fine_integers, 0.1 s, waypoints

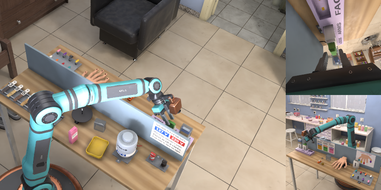R 625 -441 140, 0 -65 -76, 100 -1 0, 36. Base. Camera -483 -758 1583, 61 27 -75, 53 -84 13
62487,-44114,14023,18221,18045,-6629,3572,0,0,0

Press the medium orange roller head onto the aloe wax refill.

63219,-41213,16822,17359,19035,-6021,4272,-26,64,-1
